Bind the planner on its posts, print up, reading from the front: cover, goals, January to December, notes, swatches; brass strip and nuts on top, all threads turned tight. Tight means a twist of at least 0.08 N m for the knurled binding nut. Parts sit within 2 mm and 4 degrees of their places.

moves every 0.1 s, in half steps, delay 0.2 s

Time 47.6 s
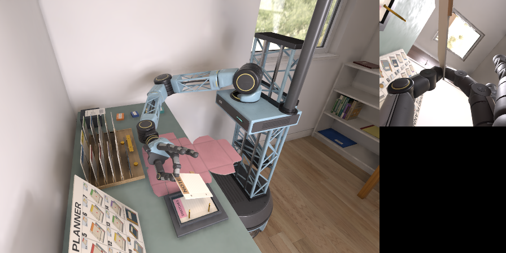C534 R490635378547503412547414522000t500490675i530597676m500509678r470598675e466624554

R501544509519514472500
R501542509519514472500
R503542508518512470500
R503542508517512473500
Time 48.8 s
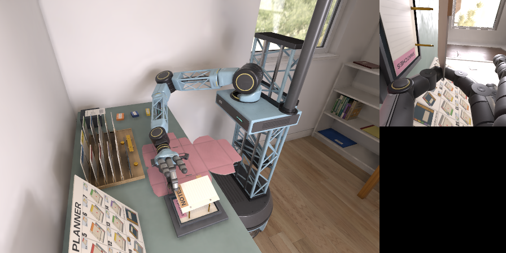C534 R490655382531512406504401488000t500490675i530597676m500509677r470598675e468622560

R502508503498506501500
R501506502498504501500
hold
hold
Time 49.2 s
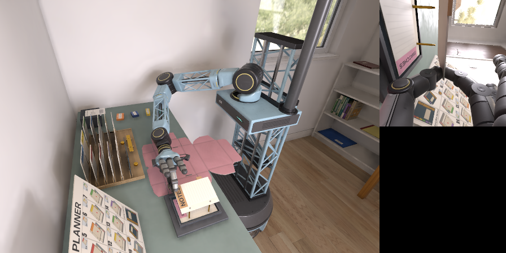C534 R490657382527512404504401489000t500490675i530597676m500509677r470598675e470626561

hold
R500504500
R500508500499500498500
R500510500
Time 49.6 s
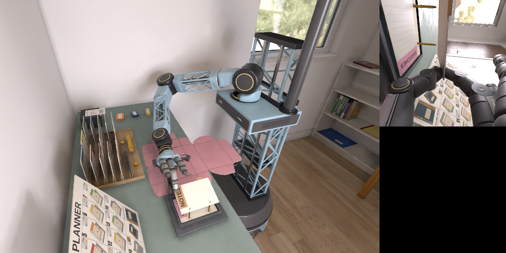C534 R490657382527511404504401489000t500490675i530597676m500509678r470598675e470626561

R500512500
R500514500
R500514500e499500498
R500512500504500502500e493482493
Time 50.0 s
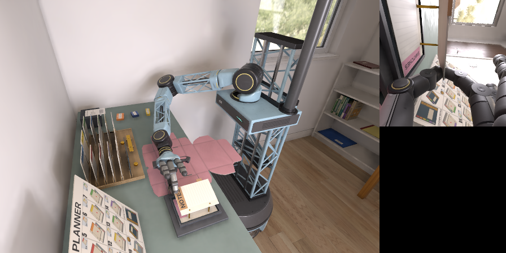C534 R491659382527511404504401490000t500490675i530597676m500509678r470598675e471629561

R502508499508500504500
R502504499510500503500
R500504497508500501500
hold
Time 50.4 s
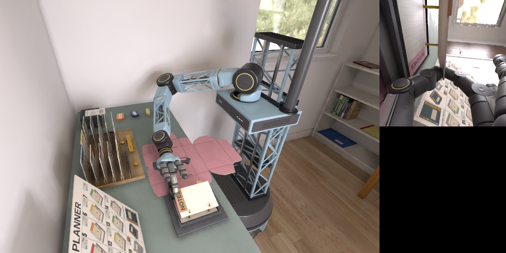C534 R491662382527514405506401487000t500490675i530597676m500509678r470598675e470626560

R502502499501500502500
R500500500501500502500
R500500500
hold
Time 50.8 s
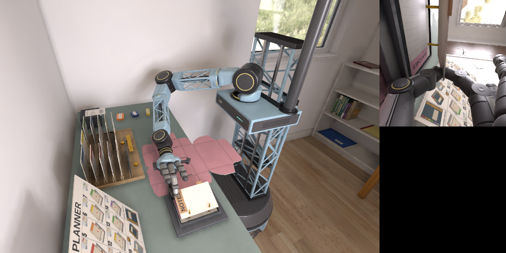C534 R491662381527517405507402484000t500490675i530597676m500509678r470598675e468621559

Rt500514493m500478489
R500498500t500505498m500492497
R500496500t500499500m500500501
R496494498m500501500
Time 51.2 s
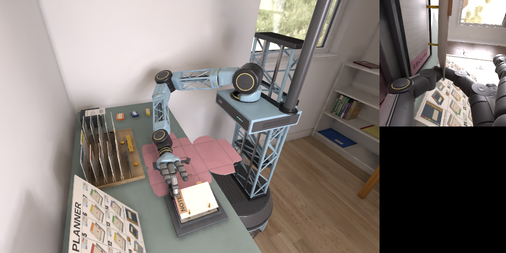C534 R491662381527518405507402483000t500489675i530597676m500509678r470598675e468621559

R489494495
R470496489t500500499m500500499
R454494484500498500500t500498500m500501499
R461474491503492508500t500498500i500502499m500502499r500502499
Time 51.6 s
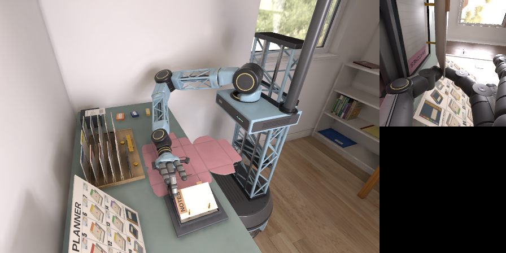C534 R489661381527518405507402483000t500488675i530597676m500511678r470598675e467620558

R478450504507484517500i500514492r500513492
R489430513509478523500t500498501i500517490m500502501r500519488e479368481
R492426516510474525500t500498501i500516490r500519487e488374487
R486432522511472526500i500514490r500512491e496380484
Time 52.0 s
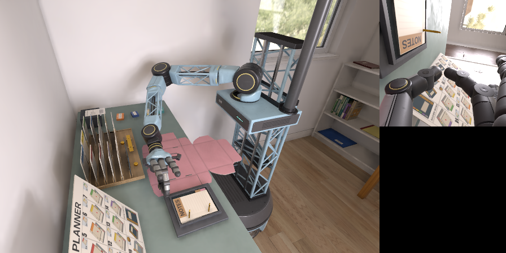C534 R482654380533523408516403481003t500486675i530605672m500513677r470606671e464608554

R478440528513472525500i500511491r500507494e500384480
R468452528513472525500r500505496e504396478
R462460530511472526500t500499500i500504496e506408478
R456470534511472526500
